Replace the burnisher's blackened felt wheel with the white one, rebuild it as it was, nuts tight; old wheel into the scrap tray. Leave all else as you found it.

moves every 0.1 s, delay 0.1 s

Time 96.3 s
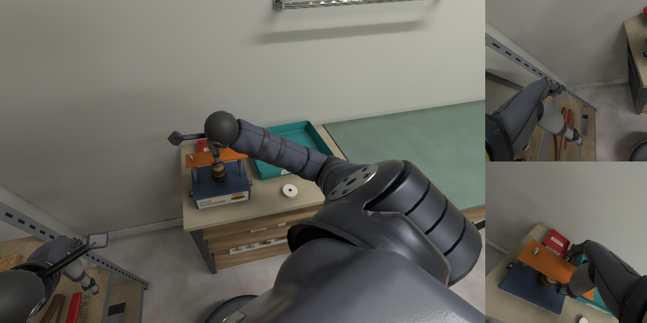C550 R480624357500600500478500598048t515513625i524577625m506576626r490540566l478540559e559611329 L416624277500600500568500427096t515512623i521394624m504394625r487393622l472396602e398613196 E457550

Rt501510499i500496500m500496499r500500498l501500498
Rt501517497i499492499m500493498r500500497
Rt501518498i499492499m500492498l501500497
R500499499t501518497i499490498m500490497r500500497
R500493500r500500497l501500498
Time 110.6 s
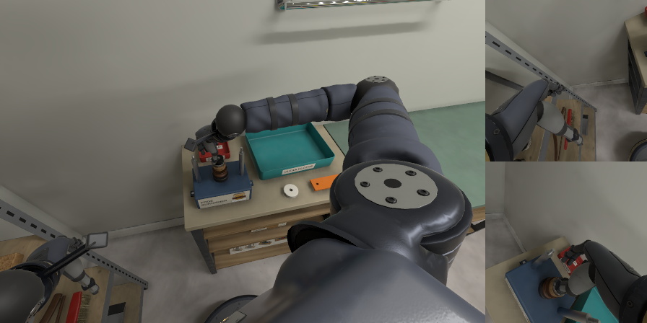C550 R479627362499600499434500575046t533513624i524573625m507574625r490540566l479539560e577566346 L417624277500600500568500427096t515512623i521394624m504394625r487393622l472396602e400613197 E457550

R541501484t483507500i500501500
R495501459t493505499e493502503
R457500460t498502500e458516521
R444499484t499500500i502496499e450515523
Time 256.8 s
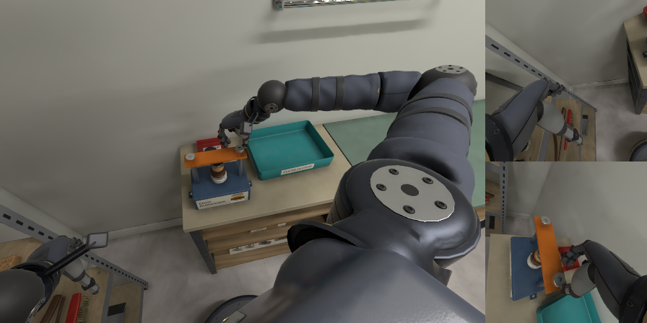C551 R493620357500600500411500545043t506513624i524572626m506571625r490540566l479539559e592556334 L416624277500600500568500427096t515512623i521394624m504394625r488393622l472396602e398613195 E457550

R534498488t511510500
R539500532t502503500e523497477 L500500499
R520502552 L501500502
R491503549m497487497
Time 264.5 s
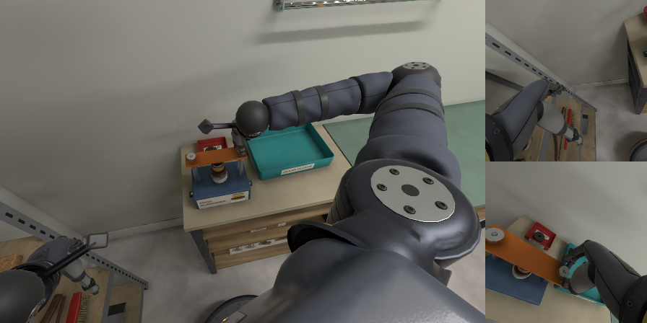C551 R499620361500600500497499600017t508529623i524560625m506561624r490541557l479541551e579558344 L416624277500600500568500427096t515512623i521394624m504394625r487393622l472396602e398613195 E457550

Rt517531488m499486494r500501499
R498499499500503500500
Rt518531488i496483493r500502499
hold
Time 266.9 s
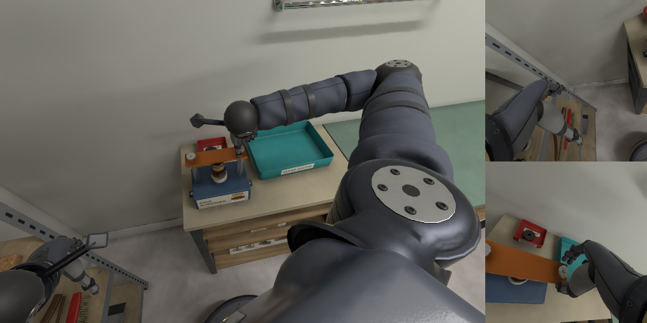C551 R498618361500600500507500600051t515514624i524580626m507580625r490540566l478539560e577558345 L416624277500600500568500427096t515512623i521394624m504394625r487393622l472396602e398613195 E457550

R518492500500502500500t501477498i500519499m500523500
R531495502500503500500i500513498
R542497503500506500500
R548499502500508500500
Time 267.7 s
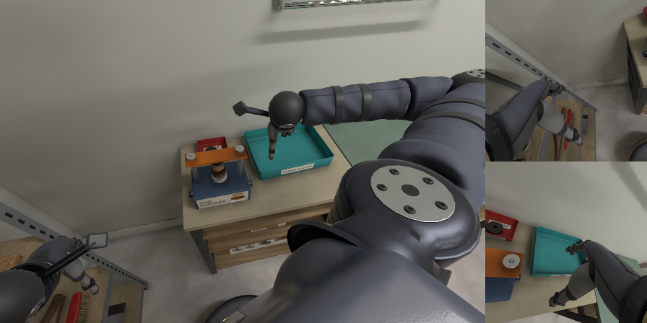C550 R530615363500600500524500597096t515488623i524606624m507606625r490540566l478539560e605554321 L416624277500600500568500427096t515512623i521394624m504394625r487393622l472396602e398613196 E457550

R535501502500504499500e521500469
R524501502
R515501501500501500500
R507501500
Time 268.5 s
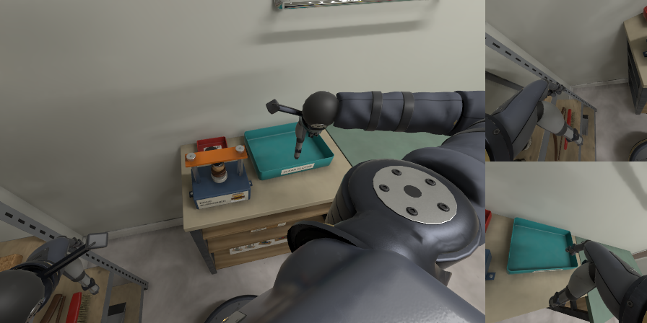C550 R545616364500600500529500596096t515488623i524606624m507606625r490540566l478539560e612553310 L416624277500600500568500427096t515512623i521394624m504394625r487393622l472396602e398613196 E457550

hold
hold
hold
hold
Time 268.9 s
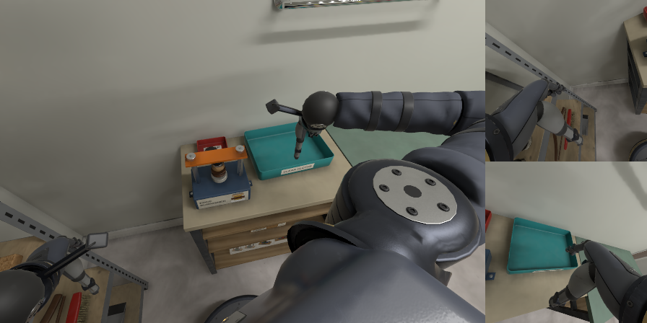C550 R545616364500600500529500596096t515488623i524606624m507606625r490540566l478539560e612553310 L416624277500600500568500427096t515512623i521394624m504394625r487393622l472396602e398613196 E457550

hold
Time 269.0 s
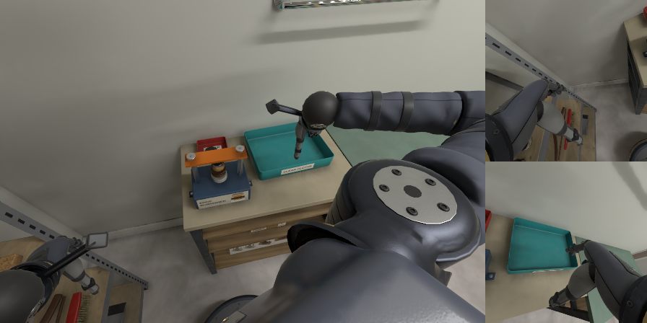C550 R545616364500600500529500596096t515488623i524606624m507606625r490540566l478539560e612553310 L416624277500600500568500427096t515512623i521394624m504394625r487393622l472396602e398613196 E457550

hold
hold
hold
hold
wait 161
done
